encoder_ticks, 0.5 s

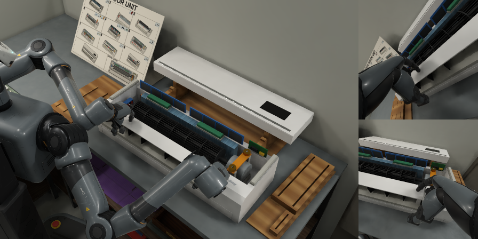R joints -37 40 77 109 93 -98 2, 199 -622 140, 14 45 -88, 92 -39 -6, 46, tips 17 4 124, 28 90 125, 6 44 75, -13 40 67. L joints 109 -4 -79 102 67 -107 114, 313 -246 142, 12 22 -97, -99 14 -9, 46, tips 17 -4 124, 27 -90 125, 6 -44 75, -13 -40 67. Torso joints 554. Base. Camera -554 -849 1165, 66 28 -69, 39 -92 0
1629,2508,2920,3290,3108,936,2072,46,17,4,124,28,90,125,6,44,75,-13,40,67,3291,1999,1153,3213,2811,829,3341,46,17,-4,124,27,-90,125,6,-44,75,-13,-40,67,554,0,0,2048

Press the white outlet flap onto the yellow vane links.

1631,2512,2899,3277,3097,939,2068,44,17,5,124,28,86,125,6,44,75,-13,40,67,3282,1989,1141,3193,2818,844,3328,44,17,-4,124,28,-86,125,6,-44,75,-13,-40,67,552,0,0,2048
